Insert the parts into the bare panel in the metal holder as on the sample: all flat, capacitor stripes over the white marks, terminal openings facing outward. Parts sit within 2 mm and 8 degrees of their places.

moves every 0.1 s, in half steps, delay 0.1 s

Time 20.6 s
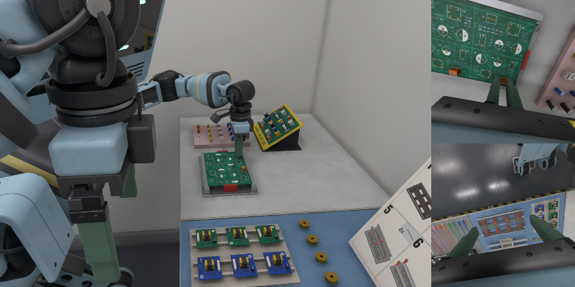C528 R477560311500600500491500600110e418541276 L522636484500600500492500600014e459588528

hold
hold
L500494500
L500482500
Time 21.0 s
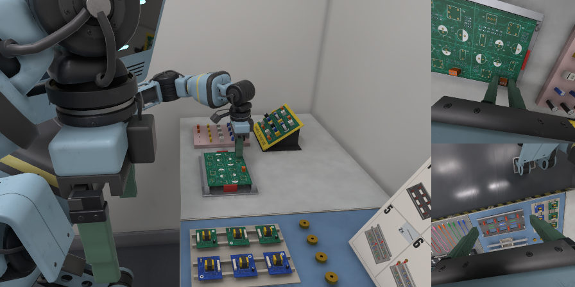C528 R477560311500600500491500600110e418541276 L522636484500600500492500600021e459588528

L496470506
L487466517
L471472540500500500505
L455480564
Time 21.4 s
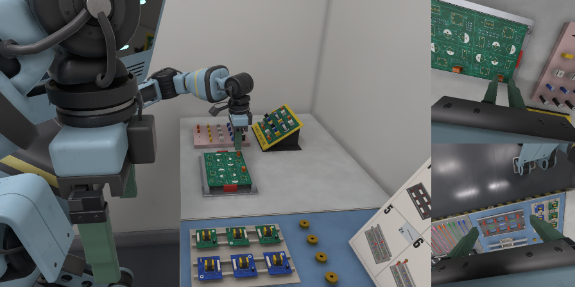C528 R477560310500600500491500600110e418541276 L520630487500600500492500600021e458586529

L443490585
L434496597
L431502600e407506549
L429506601
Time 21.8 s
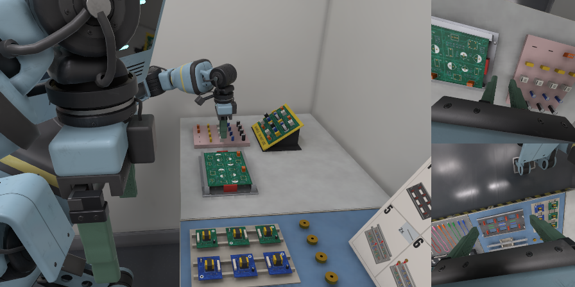C528 R477560311500600500491500600110e418541276 L507628505500600500492500600026e443588539

L429512601
L431520600
L439524587
L452526569
